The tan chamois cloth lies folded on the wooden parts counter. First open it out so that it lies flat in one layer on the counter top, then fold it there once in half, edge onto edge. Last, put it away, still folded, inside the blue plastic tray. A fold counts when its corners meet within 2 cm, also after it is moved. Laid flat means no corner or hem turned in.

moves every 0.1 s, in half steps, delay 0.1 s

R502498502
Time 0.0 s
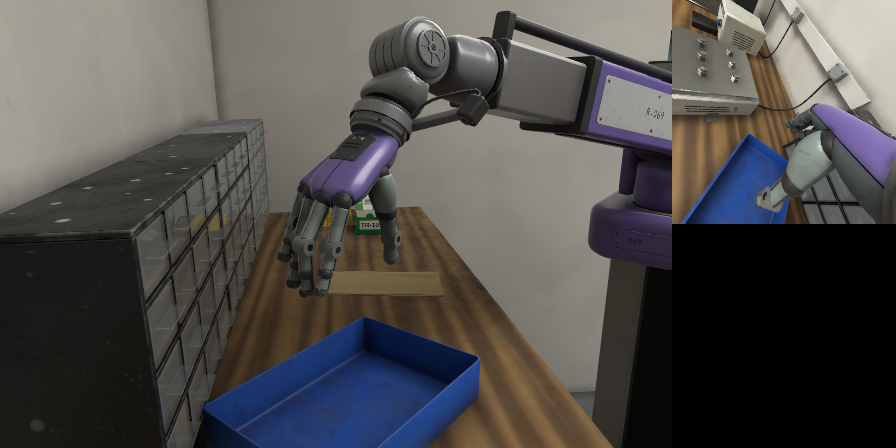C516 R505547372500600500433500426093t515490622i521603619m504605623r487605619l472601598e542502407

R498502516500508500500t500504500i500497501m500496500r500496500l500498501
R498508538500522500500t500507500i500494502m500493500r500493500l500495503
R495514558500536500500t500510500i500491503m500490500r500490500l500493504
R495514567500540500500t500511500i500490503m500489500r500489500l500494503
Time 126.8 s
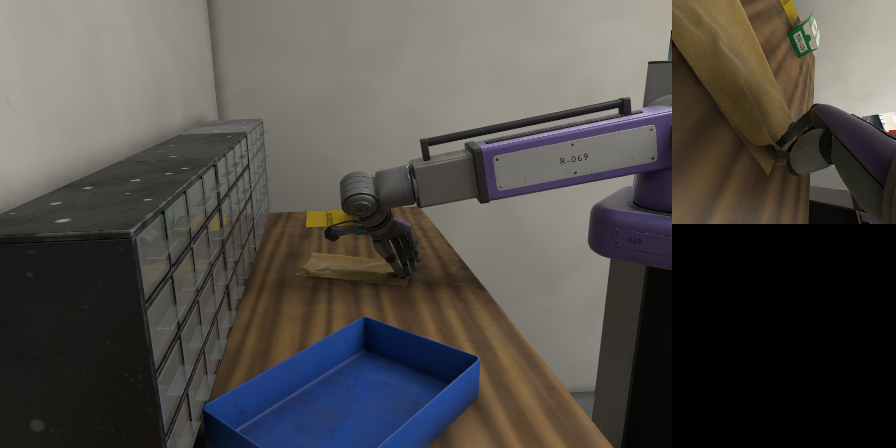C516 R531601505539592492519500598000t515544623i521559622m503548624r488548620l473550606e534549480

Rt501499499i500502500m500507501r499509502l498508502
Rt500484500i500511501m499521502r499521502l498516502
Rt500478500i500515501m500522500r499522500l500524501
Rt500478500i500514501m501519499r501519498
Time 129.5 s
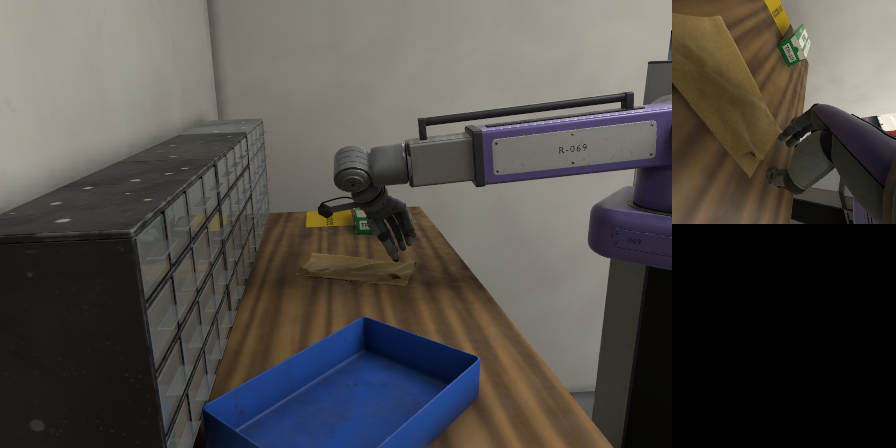C516 R529589507539592492519501598040t515519622i521575623m504575623r487575620l472577607e532539481

hold
hold
R502510498508502510500
R505522497516502522500
R509530496522502530500
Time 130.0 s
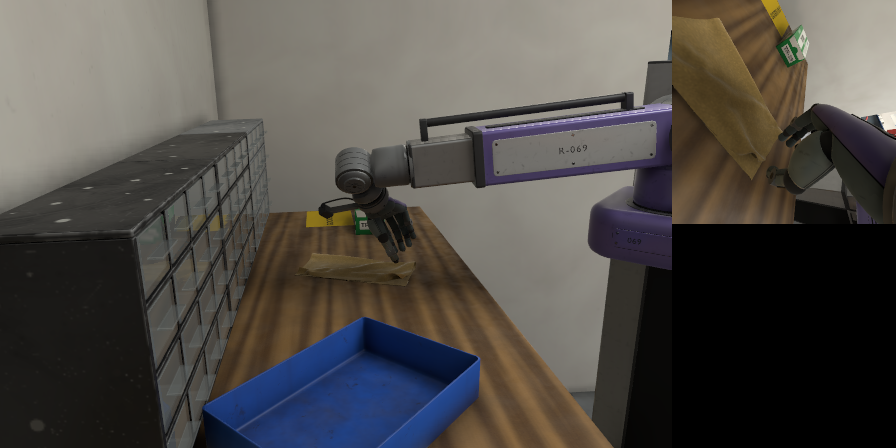C516 R529590507538592493519499598040t515519622i521575623m504575623r487575620l472577607e533540480

R509532498522502531500
R506536499517502524500
R502536498511502517500
R502532498
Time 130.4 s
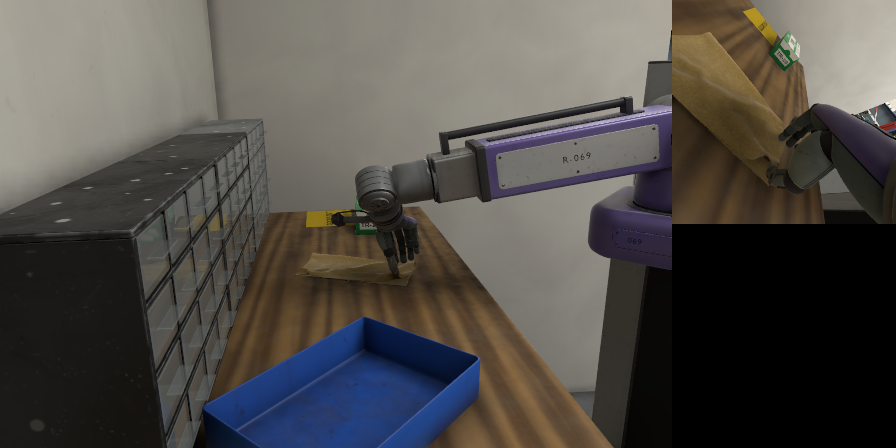C516 R529598507519598506522489597040t515519622i521575623m504575623r487575620l472577607e542546475

R500524498
R500514500
R500504500
Rt501500500
R502504500502500500500
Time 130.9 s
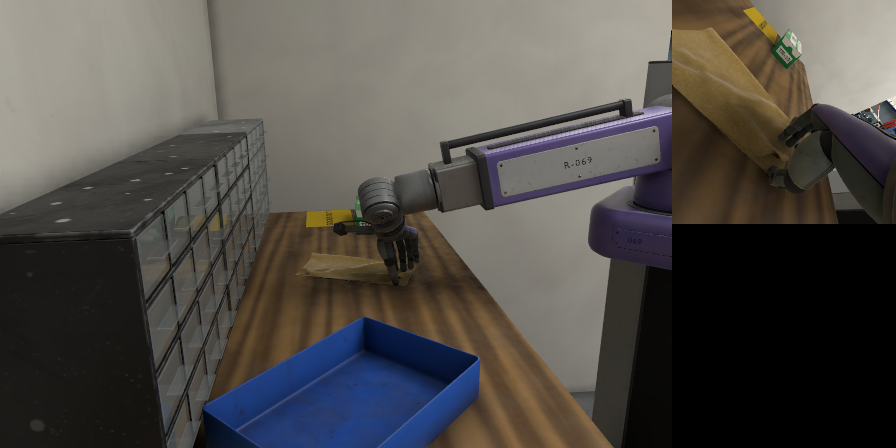C516 R529602507517598507523489597040t514520622i521575623m504575623r487575620l472577607e543550474

hold
hold
Rt501500500
R502502500500500502500t501503500i500497500m500496499r500496500l500496500
R504502501499500506500t501504500i500495500m500494499r500495500l500494500
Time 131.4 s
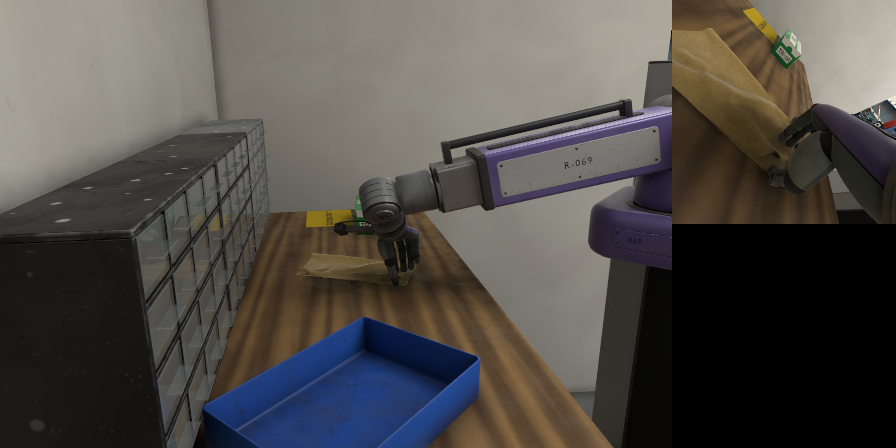C516 R529602507516598508523489597040t514520622i521575623m504575623r487575620l472577607e543550474

Rm500494500r500495500l500496500
R502500498502500502500t500504500i500495500m500496500r500494500l500495500
R499500496i500495500m500496500r500494500l500493500
R499500494504500501500t500503500i500495500m500495500r500494500
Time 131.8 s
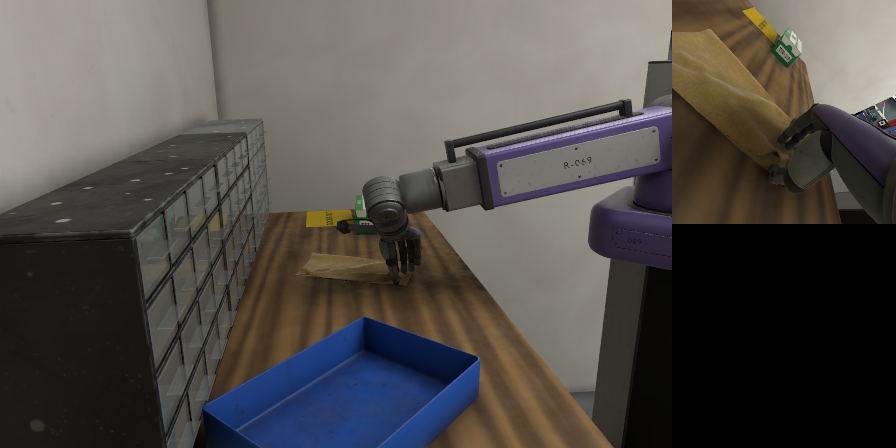C516 R530602506513599507523490597031t515523622i521570623m504569623r487570620l472572607e545549474

R499500494504500499500t500503500i500495500r500494500l500494500
R499500494t501503500i500495499m500496500r500494500l500496500
R497500493504500499500t500503500i500495499m500495500r500494500l500497500
R499500494504500499500t500503500i500496499m500495500r500494500l500497500
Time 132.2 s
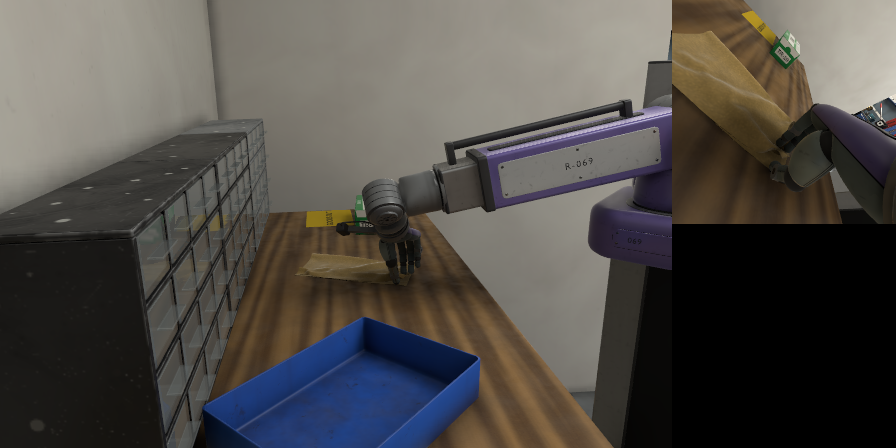C516 R530602505513599509523488597023t515527621i521564623m504564623r487563620l472564607e544550472

R499500494506500499500t500503501i500499500m500495500r500494500
R499500494506500499500t500503501m500495500r500494500l500497500
R497500493507500497500t500504500m500495500r500494500l500497500
R498502491507500497500t500505500i500499500m500495500r500494500
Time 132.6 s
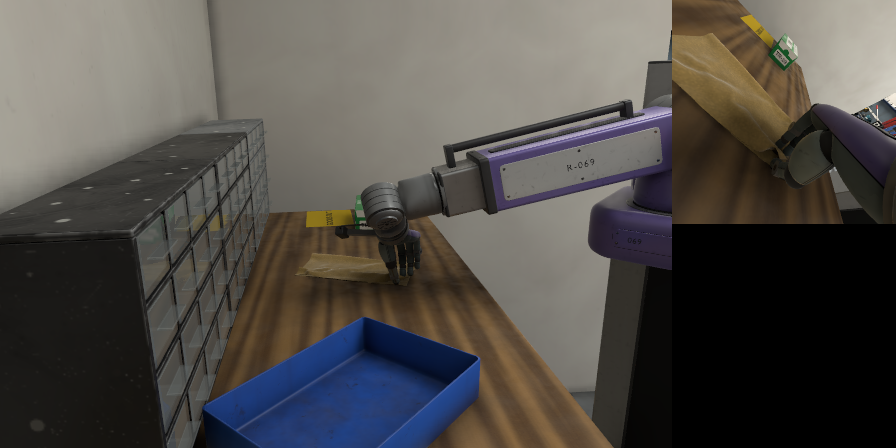C516 R529602504514598512523485596014t515531622i521560622m504558623r487556620l472561607e544551470

R498502491509500498500t500505500m500495500r500495500l500497500
R500500492511500498500t501504501m500495500
R499500494511500498500t500504501i500497500m500495500l500497500
R499502496511500498500t500505500i500496499m500495500l501496499
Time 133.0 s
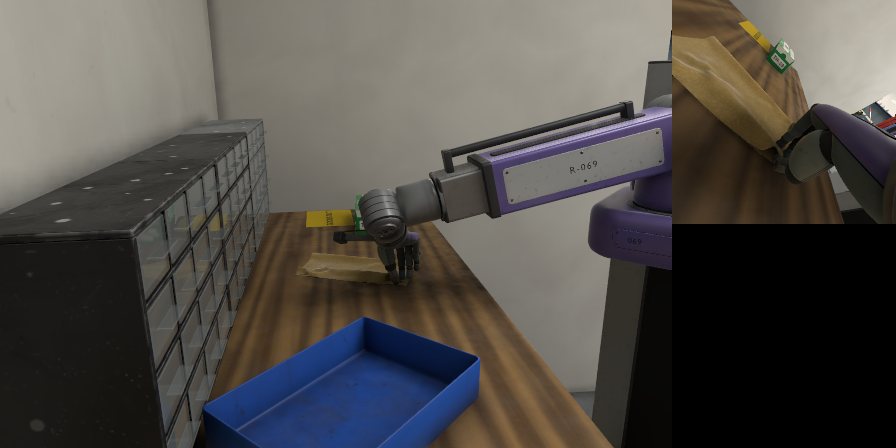C516 R529602503515597517523480595005t515536622i521560622m504553623r487549620l472558608e543553467

R499502496509500498500t500506500i500495499l500495499
R500502498t500506499l500495499
Rt500506499
Rt500507499i500496499
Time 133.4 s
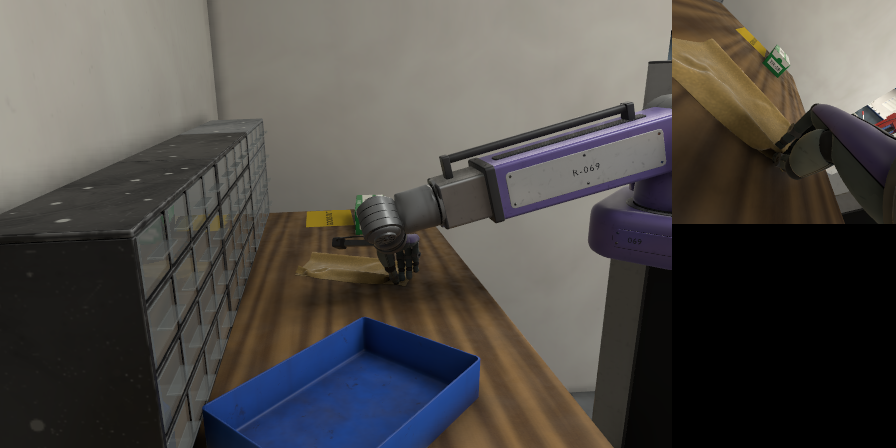C516 R528602502516596524522473594000t515540623i521557622m503549624r487548620l472552607e542555465

Ri500495499
Rt501507499
Rt501504498i500498500m501498499
Rt501509496i499496499m501496498
Rt501510496i499495499
Rt501510496
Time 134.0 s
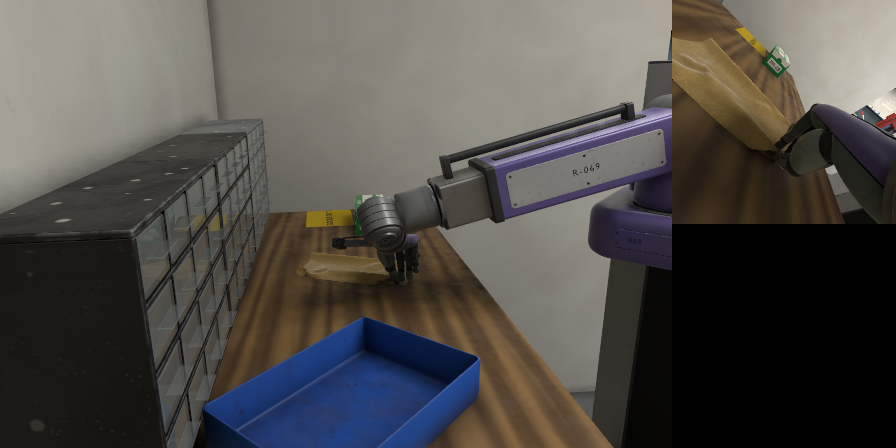C516 R529602502517596524522473594000t515542623i521557622m504549624r487548620l472550606e542555465

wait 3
Rm500497498
Rt501501498i500502500m499507501r500506501l498507501
Rt501487500i500512502m500516501r499517501l498517502
Rt501479500i500515501m500524499r500525500l500523501
Rt500477500i500514501m501517499r500518499l501518500
Rt500477500i500511500m501510499r501509499l500512499
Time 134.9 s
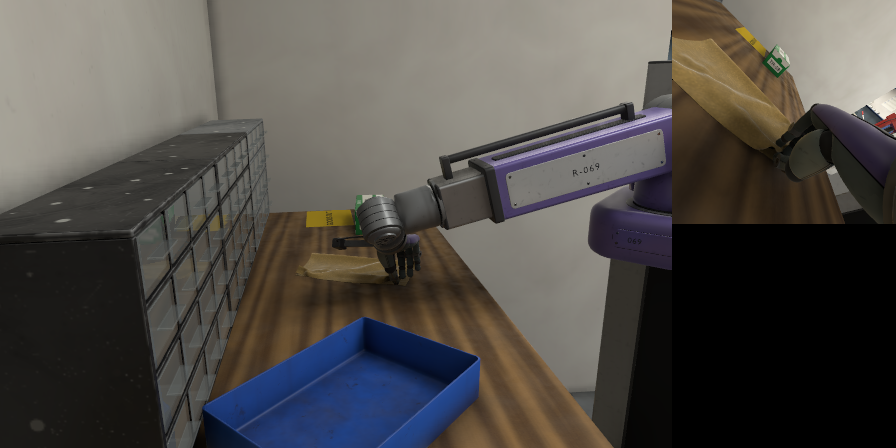C516 R529602502517596524522473594012t515537621i521566623m504562624r487562621l470565608e542555465

Rt500479500i500507500m500506500r501506499l502505499
Rt501481500i500504499l502503500
Rt501483501
Rt501483501i500489499m500498499r499500500l500499500
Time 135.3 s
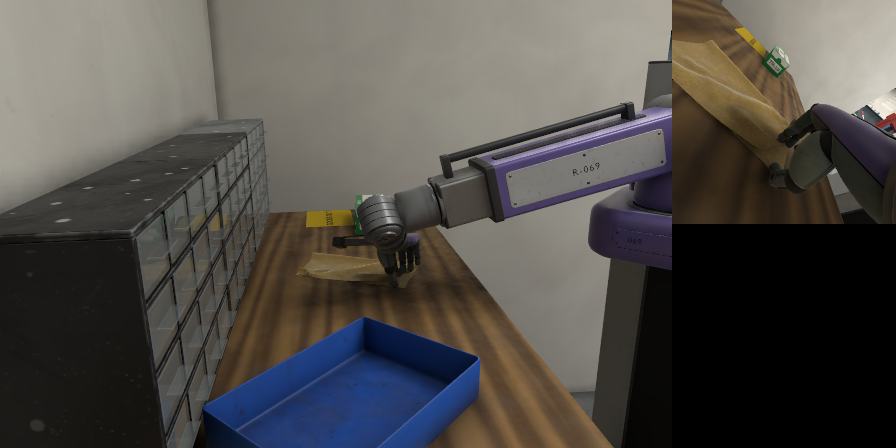C516 R529601502516596523522473594037t515523620i521576624m504574623r488573620l471576607e542554465

Rt500495502i500484499m500496499r500495500l500495501
Rt500499502m500495499r500492500l500492500
Rr500489500l500490500
hold
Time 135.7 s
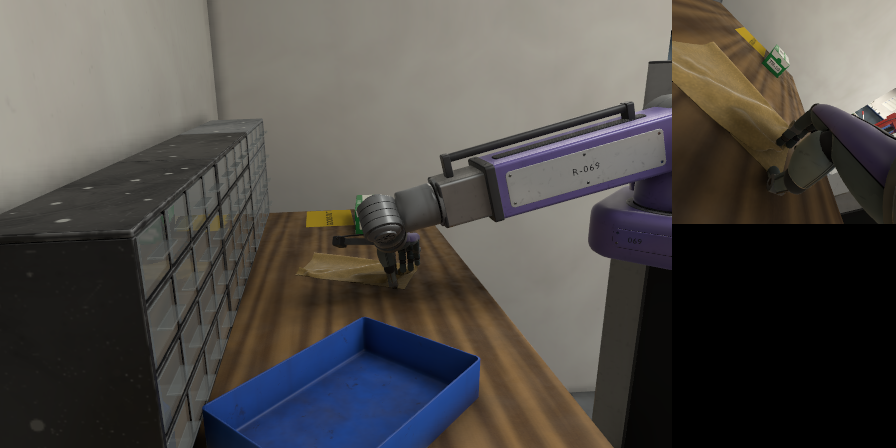C516 R529601502516596523522474594033t515519620i521563623m504572623r488571619l472573608e542554465

R501504504t500498502i500498500l500495500
R501502504i500498500m500498500r500496500l500496500
R501500504r500496500l500496500
R502496502t500499501i500497499m500496500r500495500l500495500
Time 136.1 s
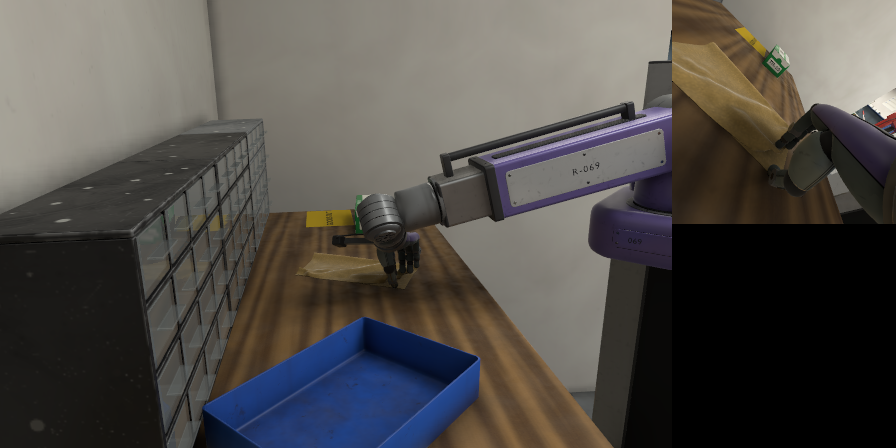C516 R529601502516596523522474594029t515521620i521560622m504570622r487563619l472565608e542554465

R502492502m500496500r500495500l500495500
R502484500r500496500
R500476500
R500468500t500502500i500516501m500508500r500513500l500515500
